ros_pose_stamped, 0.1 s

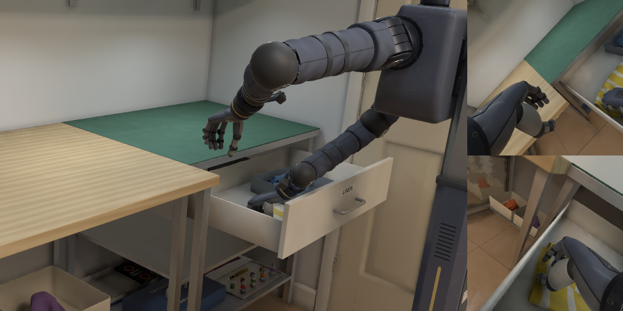R 417 132 629, -2 21 -98, 98 18 1, 14, tips 15 27 124, 16 67 126, 6 43 71, -10 41 61, -22 39 57. L 451 275 899, 10 -3 -99, -96 25 -11, 36, tips 15 -21 124, 21 -72 126, 4 -72 126, -12 -73 122, -28 -75 109. Base. Camera -491 1508 1336, 57 -77 -28, -78 -61 9
right_pose: {position: {x: 0.4170, y: 0.1321, z: 0.6286}, orientation: {x: -0.635, y: -0.765, z: -0.072, w: 0.076}}
right_gripper: {position: 0.0136}
right_thumb: {thumb_x: 0.0151, thumb_y: 0.0266, thumb_z: 0.1245}
right_index: {index_x: 0.0157, index_y: 0.0673, index_z: 0.1256}
right_middle: {middle_x: 0.0065, middle_y: 0.0431, middle_z: 0.0709}
right_ring: {ring_x: -0.0098, ring_y: 0.0413, ring_z: 0.0613}
right_little: {little_x: -0.0217, little_y: 0.0395, little_z: 0.0567}
left_pose: {position: {x: 0.4509, y: 0.2748, z: 0.8989}, orientation: {x: -0.612, y: 0.789, z: -0.041, w: 0.033}}
left_gripper: {position: 0.0358}
left_thumb: {thumb_x: 0.0153, thumb_y: -0.0213, thumb_z: 0.1242}
left_index: {index_x: 0.0211, index_y: -0.0720, index_z: 0.1256}
left_middle: {middle_x: 0.0035, middle_y: -0.0722, middle_z: 0.1255}
left_ring: {ring_x: -0.0123, ring_y: -0.0728, ring_z: 0.1218}
left_little: {little_x: -0.0277, little_y: -0.0747, little_z: 0.1094}
base: {forward: 0.0000, left: 0.0000, turn_left: 0.000}

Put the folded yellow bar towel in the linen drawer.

right_pose: {position: {x: 0.4141, y: 0.1307, z: 0.6283}, orientation: {x: -0.635, y: -0.765, z: -0.072, w: 0.076}}
right_gripper: {position: 0.0387}
right_thumb: {thumb_x: 0.0152, thumb_y: 0.0084, thumb_z: 0.1228}
right_index: {index_x: 0.0153, index_y: 0.0840, index_z: 0.1239}
right_middle: {middle_x: 0.0065, middle_y: 0.0432, middle_z: 0.0741}
right_ring: {ring_x: -0.0098, ring_y: 0.0414, ring_z: 0.0631}
right_little: {little_x: -0.0214, little_y: 0.0396, little_z: 0.0585}
left_pose: {position: {x: 0.4508, y: 0.2747, z: 0.8992}, orientation: {x: -0.612, y: 0.789, z: -0.041, w: 0.033}}
left_gripper: {position: 0.0359}
left_thumb: {thumb_x: 0.0153, thumb_y: -0.0214, thumb_z: 0.1242}
left_index: {index_x: 0.0212, index_y: -0.0719, index_z: 0.1256}
left_middle: {middle_x: 0.0035, middle_y: -0.0723, middle_z: 0.1256}
left_ring: {ring_x: -0.0129, ring_y: -0.0723, ring_z: 0.1222}
left_little: {little_x: -0.0273, little_y: -0.0740, little_z: 0.1092}
